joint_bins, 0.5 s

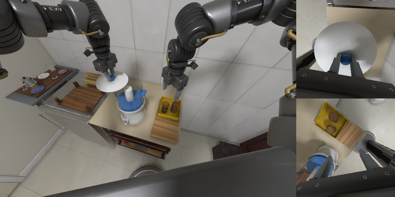R joints 125 26 -115 121 -67 23 -110, 450 -180 366, 0 0 -100, -92 -40 0, 76. L joints 117 5 -121 71 -72 35 28, 612 115 371, 0 0 -100, 80 -60 0, 26. Torso joints 914. Base. Head -10 50. Camera 128 -12 731, 63 -11 -77, -17 -99 0

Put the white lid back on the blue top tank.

128 127 128 127 128 128 128 177 127 102 134 122 133 131 152 0 129 128 128 128 128 128
